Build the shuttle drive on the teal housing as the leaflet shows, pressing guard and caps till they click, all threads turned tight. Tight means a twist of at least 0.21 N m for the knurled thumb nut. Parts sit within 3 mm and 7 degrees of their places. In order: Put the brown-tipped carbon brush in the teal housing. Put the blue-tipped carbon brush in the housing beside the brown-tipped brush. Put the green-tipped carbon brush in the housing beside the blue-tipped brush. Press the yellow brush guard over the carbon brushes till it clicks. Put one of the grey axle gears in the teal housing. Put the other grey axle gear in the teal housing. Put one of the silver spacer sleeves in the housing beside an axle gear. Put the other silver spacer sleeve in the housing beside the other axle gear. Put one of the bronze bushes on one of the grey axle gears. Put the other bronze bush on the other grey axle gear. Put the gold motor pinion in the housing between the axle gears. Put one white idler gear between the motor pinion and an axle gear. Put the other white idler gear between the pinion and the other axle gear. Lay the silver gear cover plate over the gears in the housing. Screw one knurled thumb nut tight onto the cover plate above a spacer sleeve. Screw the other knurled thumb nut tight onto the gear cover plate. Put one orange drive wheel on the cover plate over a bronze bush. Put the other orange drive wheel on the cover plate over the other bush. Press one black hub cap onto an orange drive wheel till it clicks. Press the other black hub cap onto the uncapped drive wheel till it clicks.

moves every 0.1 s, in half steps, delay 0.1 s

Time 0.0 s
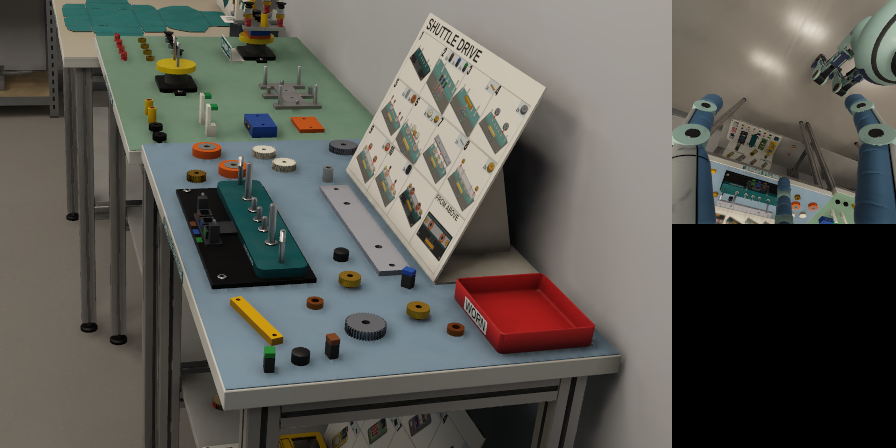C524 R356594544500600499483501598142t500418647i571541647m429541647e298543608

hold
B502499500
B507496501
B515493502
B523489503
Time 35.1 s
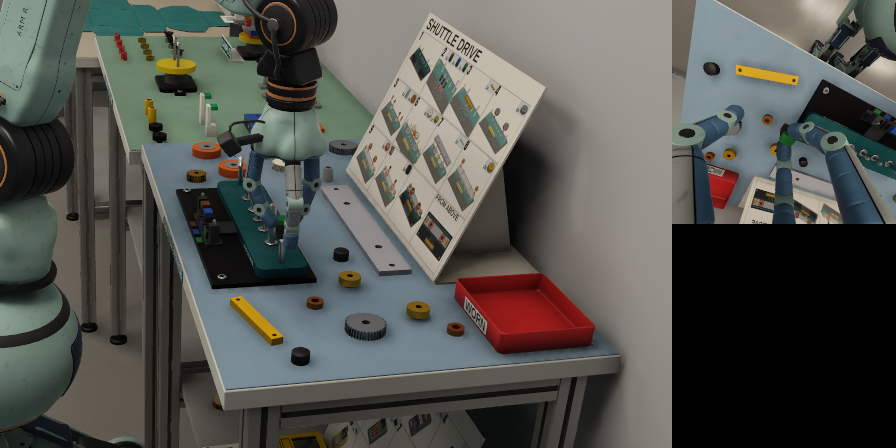C524 R491630553500600499478501598041t500442647i511507647m488507648e417541591

R487494601502494501500
R475500598
R461506590503496500500
R441516571503494500500
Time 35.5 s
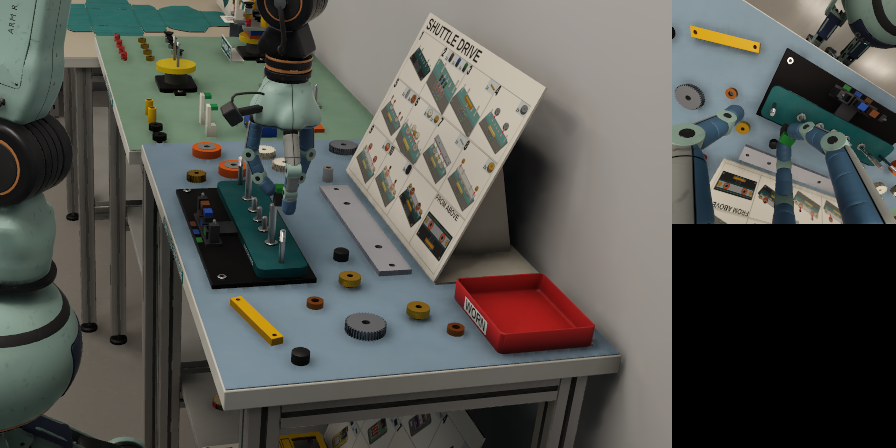C524 R487630574500600499476501597041t500442647i511507647m488507648e405539594

R423526546
R418534530502498501500
R423540522
R452540513
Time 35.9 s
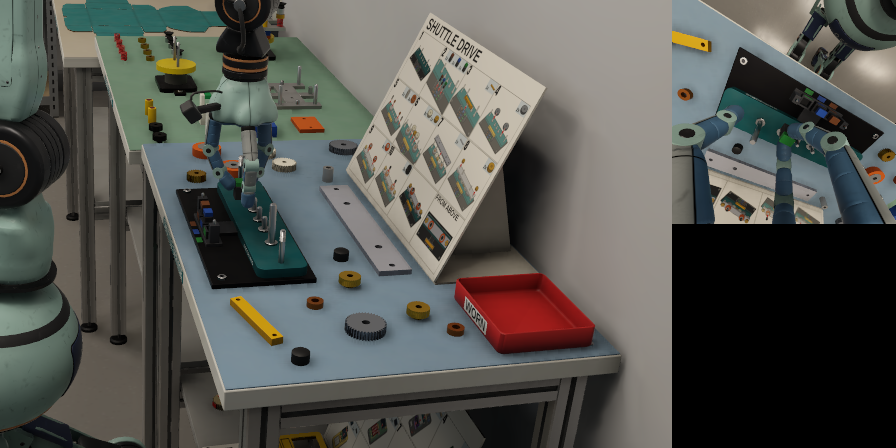C524 R473635583500600499473501596041t500442647i511507647m488507648e393539594

R479536505
R497520500
hold
R500500500
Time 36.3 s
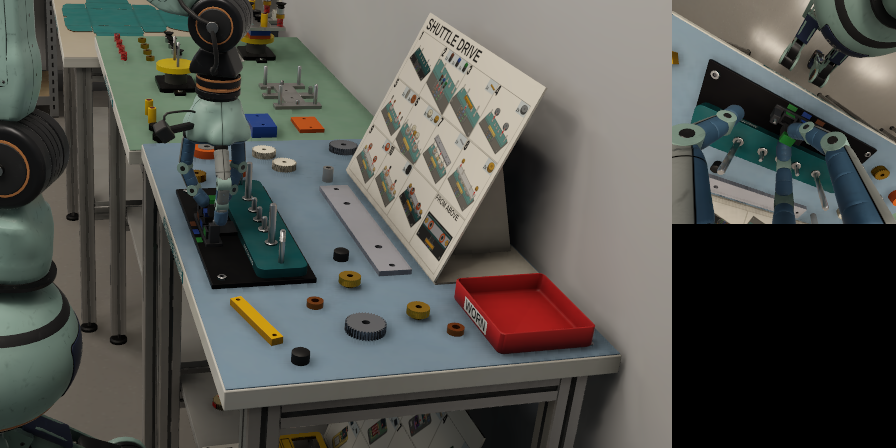C524 R466642585500600500473500596041t500442647i511507647m488507648e390539594

hold
hold
R499508502498496496500
R498516503499492492500
R496520502499494494500
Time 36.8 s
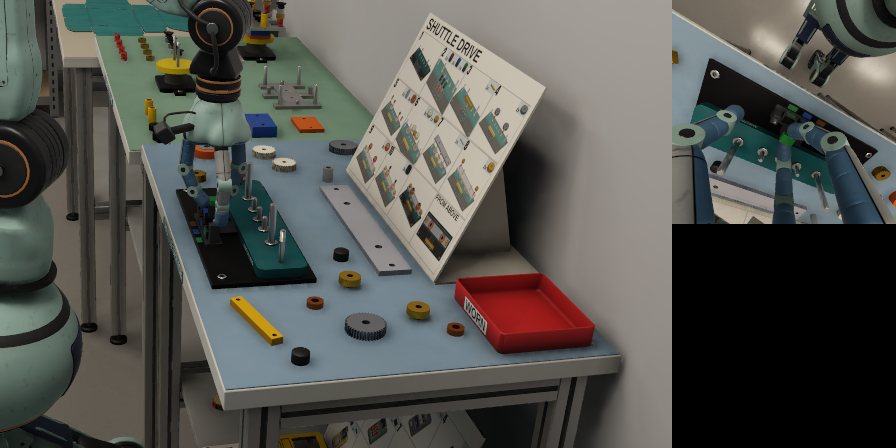C524 R466643585502600499471501596041t500442647i511507647m488507648e389540594

R497522500
R500522500
R500516500
R500508500
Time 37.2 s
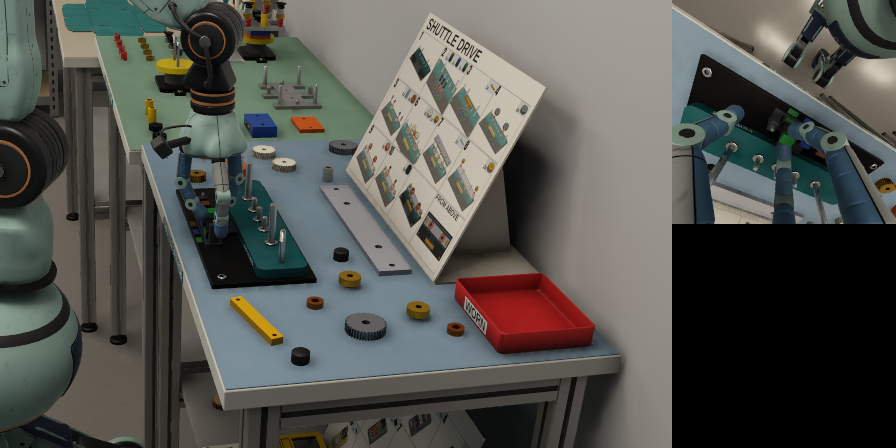C524 R466648585503600499469502595041t500442647i511507647m488507648e391539594

hold
hold
R500504500
R500508500
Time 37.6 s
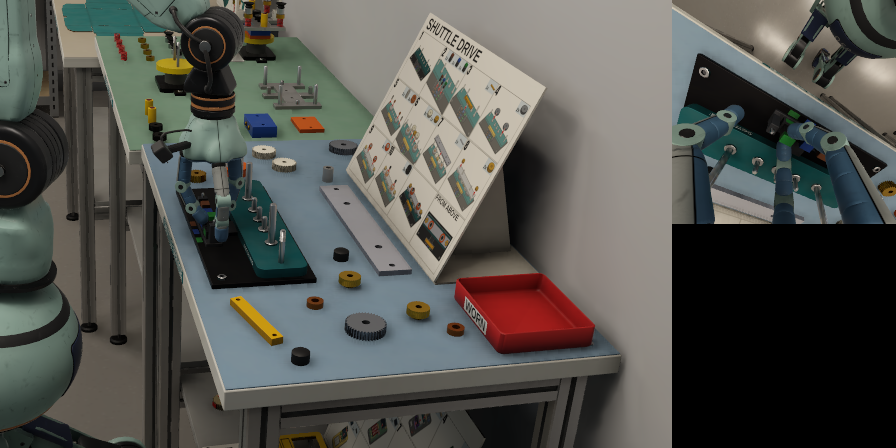C524 R466648585503600499469502595041t500442647i511507647m488507648e391539594

R500508500
hold
R500502500
hold
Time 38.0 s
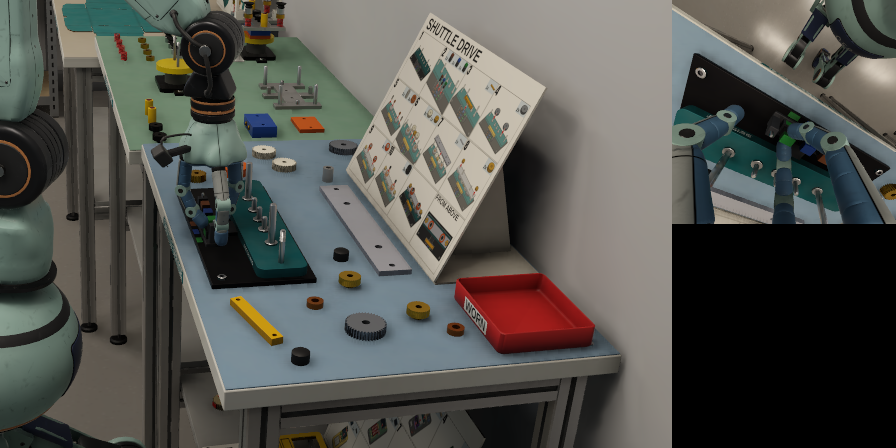C524 R466650585503600499469502595041t500442647i511507647m488507648e392539593

hold
Rm507499498
Ri494500498m505499498
Ri498500499m502500499
Rt500499500i501501500m499501500
Rt500496500i503502500m498502500
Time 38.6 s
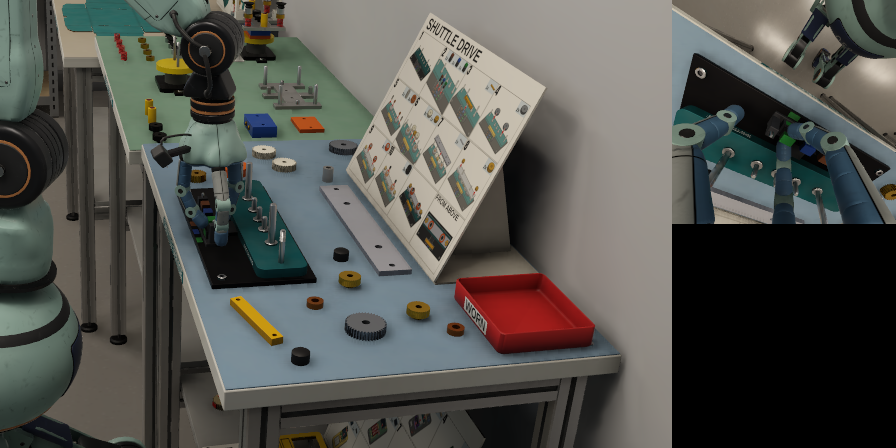C524 R466650585503600499469502595041t500442647i511507648m487507648e392539593

Rt500494500i504503500m496503500
Rt500485500i525515499m476514498
Rt500478500i539522499m461522498
Rt500490500i534519499m466519498
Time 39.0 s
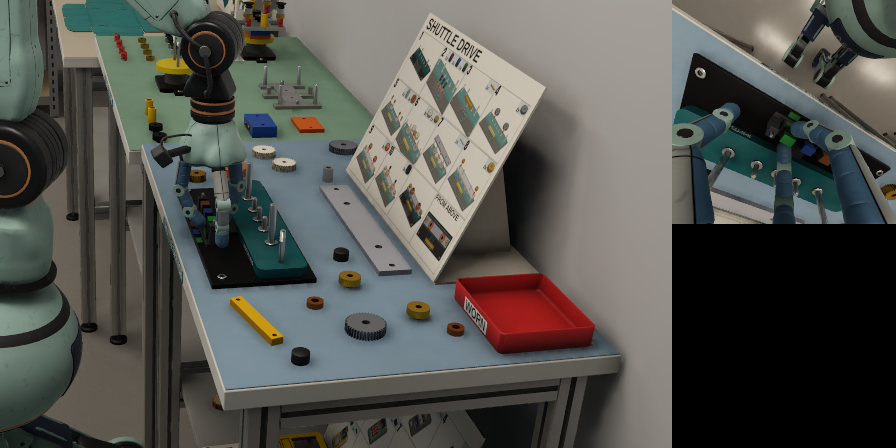C524 R466650585503600499469502595057t500435647i518511648m481511648e392539594

Rm480512498
Rt500506500
Rt500507499
Rt500508499
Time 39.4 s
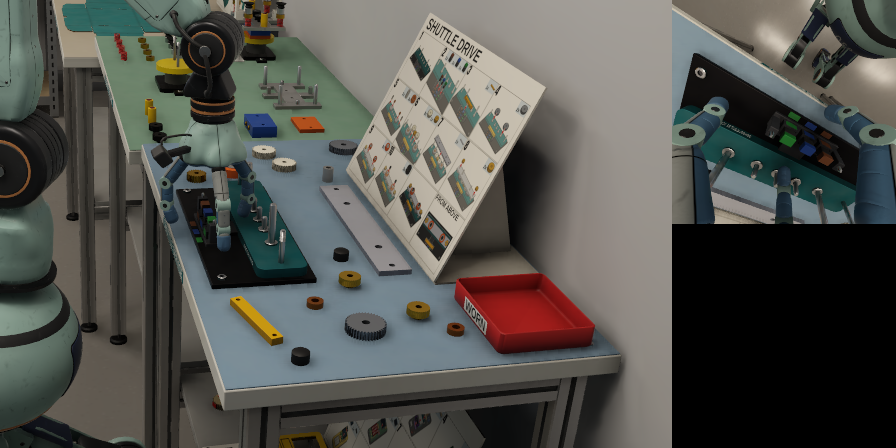C524 R466650585503600499469502595113t500425647i551530647m449530646e392539593

Rt500509500
Rt500509500
Rt500507500
hold
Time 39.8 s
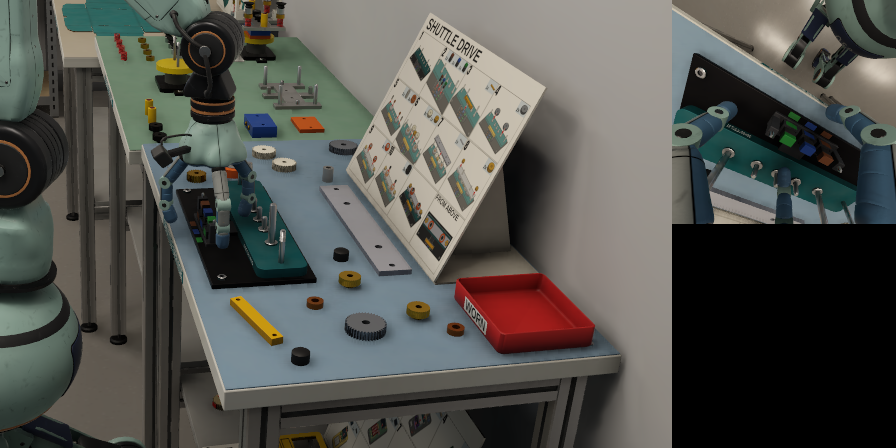C524 R466650585503600499469502595106t500437647i552530647m448530646e392539593

Rt500502500
hold
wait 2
R500496500
R500486500500502500500
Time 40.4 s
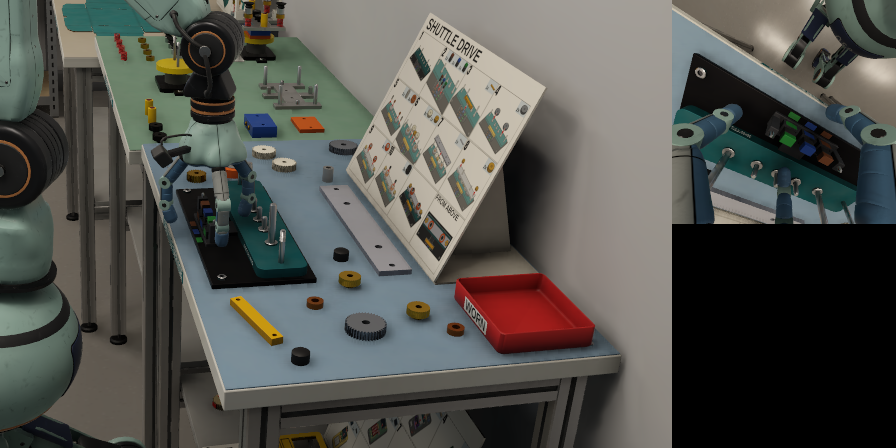C524 R466650585503600499469502595104t500440647i552530647m448530646e392539594

R504476498500508500500
R527470490500524500500
R547468482500536500500
R536482484502526501500
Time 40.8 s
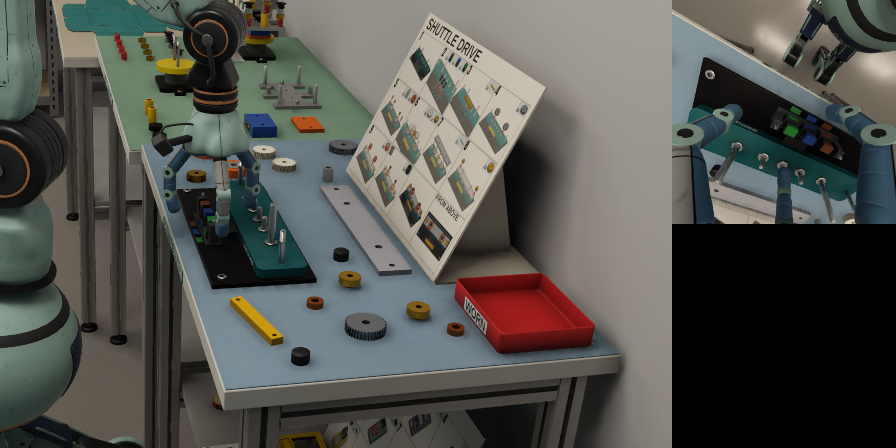C524 R470644584504600499481502598104t500440647i552530647m448530646e394539594

R512494494
hold
hold
R539498479500524500500t500505500i495497500m506496500
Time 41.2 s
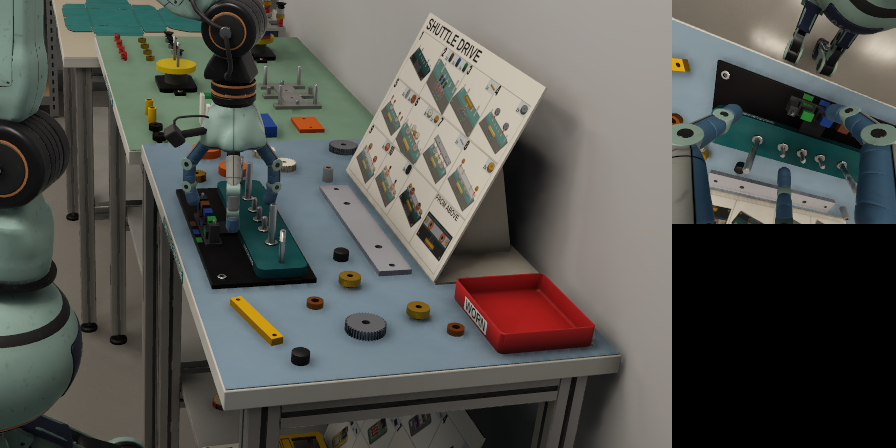C524 R472643583503600499489501599104t500440647i552530647m448530646e395539594

R575498453502548501500t500511500i490494500m511493500
R572502429502558501500t500511500i490494500m511493500
R549502412500558500500t500508500i490494500m511494500
R524502404500556500500t500504500i490494500m511494500
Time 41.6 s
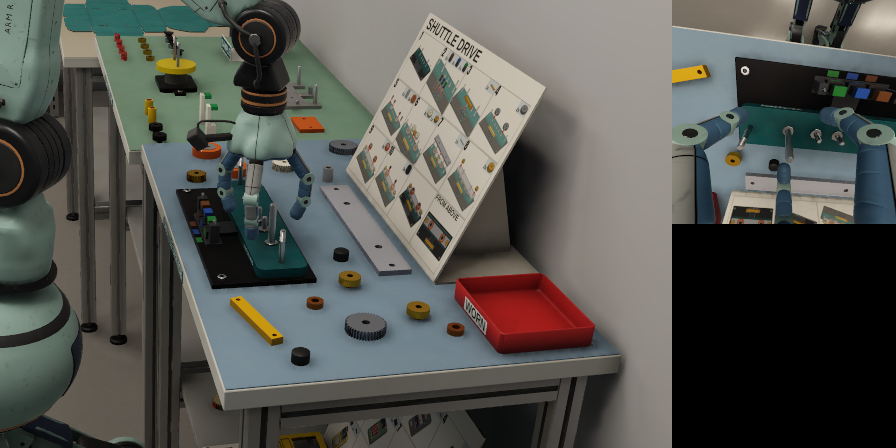C524 R484642573502600500518500598085t500449647i544526647m457525646e409540594

R511504398500556500500t500504500i490494500m510494500
R502506394499558502500t500511500i490494500m510494500
R496506394499558502500t500512500i489494500m510494500
R493508402499556502500t500512500i490494500m509495500
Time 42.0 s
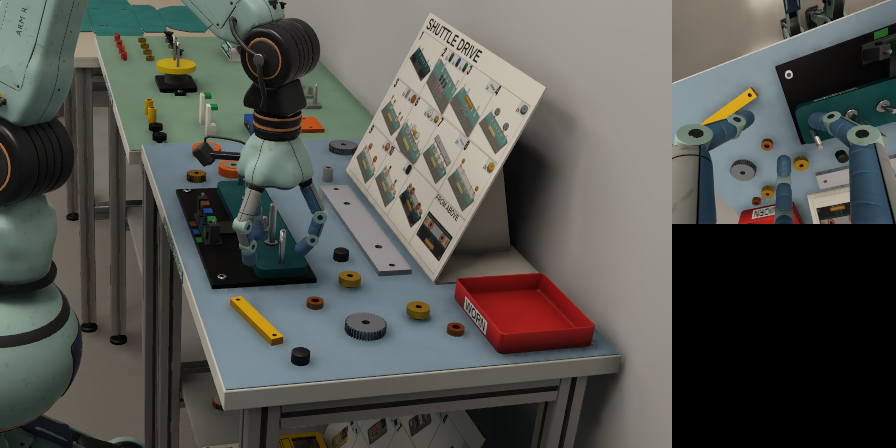C524 R488643551501600500558499582063t500456647i533519647m468518646e420542590

R493512412499552502500t500512500i495497500m504498500
R496524443499536502500t500505500i496498500m503498500
R497530476497520500500t500505500
R499520494497508500500t500503499i495497498m505497499
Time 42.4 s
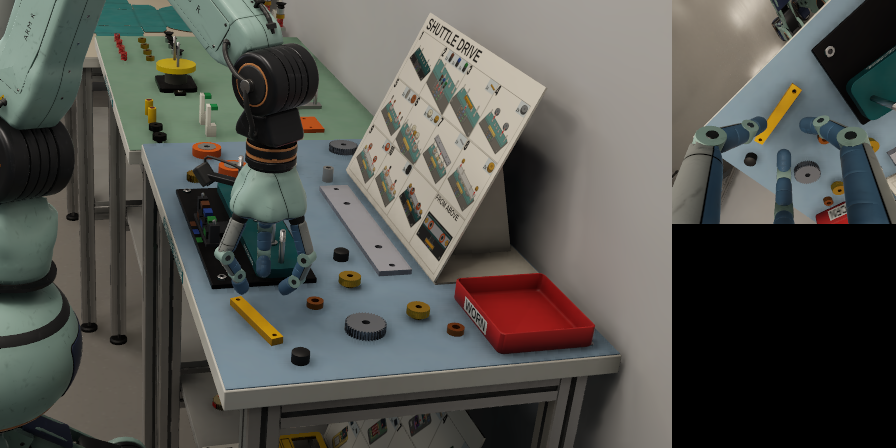C524 R487646533500600501583500556041t500470647i525514647m475514646e428544582

Rt500501500i499499500m500501500
Rt500501500m500501500
Ri502501501
hold
hold
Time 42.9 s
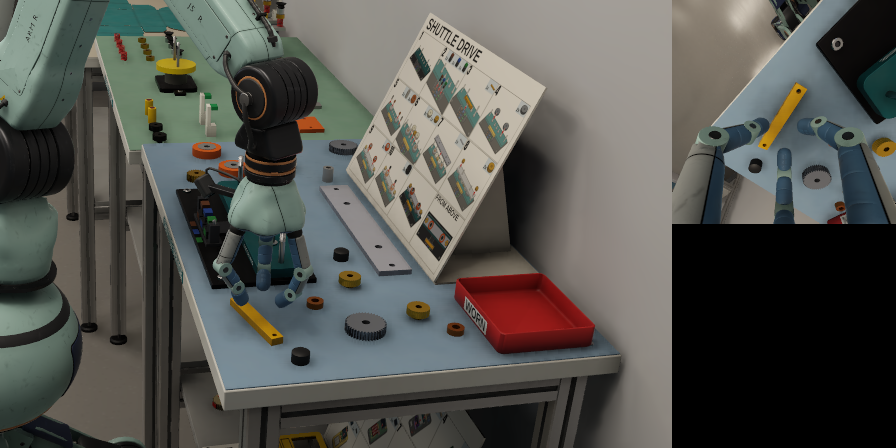C524 R487649533500600500585500553037t500473647i523513647m477514646e429544582

R497518500
R496536499
R498538499
R500528500
